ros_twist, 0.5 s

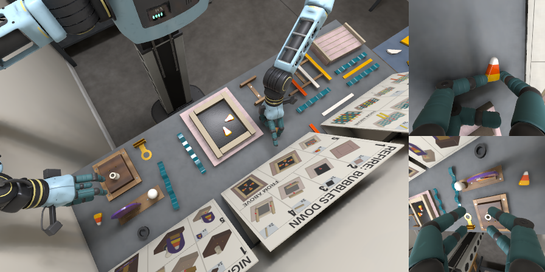R 419 -450 172, 10 37 -92, -26 -89 -38, 35, tips 19 -25 131, 19 26 132, -19 25 131, -19 -25 131. L 517 152 -3, 37 -11 -92, 88 -28 38, 19, tips 18 43 132, 19 8 117, -19 21 85, -19 92 115. Base. Camera 616 -210 739, -27 16 -95, 55 84 -1

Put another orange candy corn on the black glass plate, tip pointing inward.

right_twist: {linear: {x: 0.000, y: 0.000, z: 0.000}, angular: {x: 0.00, y: 0.00, z: 0.00}}
right_gripper: {position: 0.036}
right_thumb: {thumb_x: 0.000, thumb_y: 0.000, thumb_z: 0.000}
right_index: {index_x: 0.000, index_y: 0.000, index_z: 0.000}
right_middle: {middle_x: 0.000, middle_y: 0.000, middle_z: 0.000}
right_ring: {ring_x: 0.000, ring_y: 0.000, ring_z: 0.000}
left_twist: {linear: {x: -0.001, y: 0.000, z: 0.027}, angular: {x: 0.00, y: 0.00, z: 0.00}}
left_gripper: {position: 0.005}
left_thumb: {thumb_x: 0.000, thumb_y: 0.002, thumb_z: 0.000}
left_index: {index_x: 0.000, index_y: 0.005, index_z: -0.004}
left_middle: {middle_x: 0.000, middle_y: 0.000, middle_z: 0.000}
left_ring: {ring_x: 0.000, ring_y: 0.000, ring_z: 0.000}
cmd_vel: {linear: {x: 0.000, y: 0.000}, angular: {z: 0.000}}
